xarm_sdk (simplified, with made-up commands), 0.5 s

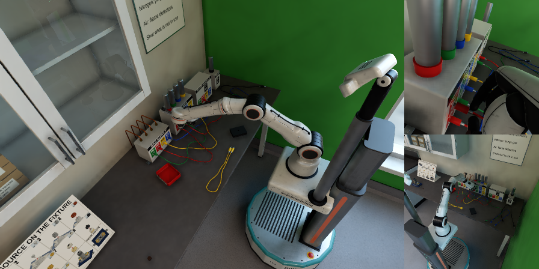R 829 44 934, 34 0 -94, 0 -100 0, 1, tips 19 51 152, 26 83 156, 9 64 89, -14 60 79, -31 60 72. Base. Camera 70 903 2049, 39 -55 -73, -86 -51 -7
arm.set_servo_cartesian([828.7, 44.1, 934.0, -179.8, -19.7, -0.1])
arm.set_gripper_position(8)
arm.move_thumb(18.7, 50.9, 152.4)
arm.move_index(25.6, 83.3, 155.6)
arm.move_middle(9.2, 63.6, 89.4)
arm.move_ring(-14.5, 60.5, 79.3)
arm.move_little(-31.4, 59.6, 72.5)
base.move(0.0, 0.0, 0.0)

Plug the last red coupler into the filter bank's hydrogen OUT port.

arm.set_servo_cartesian([828.0, 43.2, 933.8, -179.8, -19.4, -0.2])
arm.set_gripper_position(20)
arm.move_thumb(24.2, 51.2, 154.9)
arm.move_index(25.5, 84.3, 157.1)
arm.move_middle(9.2, 62.2, 105.6)
arm.move_ring(-14.3, 57.4, 94.0)
arm.move_little(-30.4, 55.0, 85.0)
base.move(-0.4, -0.1, 0.0)
